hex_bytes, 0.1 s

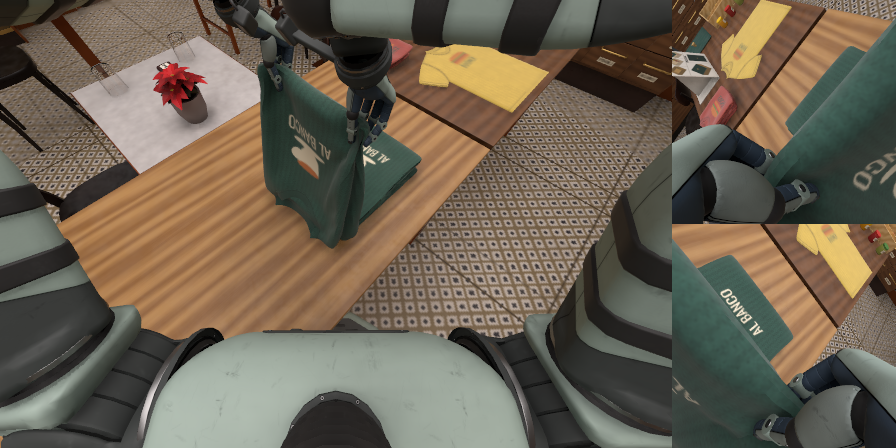R 35 291 314, -20 96 -22, 67 29 68, 2, tips 13 31 106, 18 46 106, 6 45 107, -11 37 101. L -109 288 450, -12 98 -13, -69 -18 -70, 0, tips 22 -34 105, 18 -47 107, 4 -41 105, -9 -36 100. Base. Head 0 63. Camera 1399, 0 89 45, 100 0 0

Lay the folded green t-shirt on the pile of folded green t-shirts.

801874823800800800FFF8008008008008008008008008008008008007F278C8337F27F27FFFFF800800800800800800800800800800800800800800800800800
